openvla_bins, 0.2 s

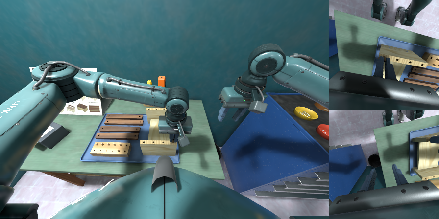R 237 30 408, 0 70 71, -100 0 0, 46. L 36 121 452, 1 70 71, -100 -1 2, 6. Base. Head 0 45. Camera 559, 0 -71 -71

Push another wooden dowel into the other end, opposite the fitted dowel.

128 128 128 128 128 128 106 128 128 128 128 128 128 37 128 128 128 128 128
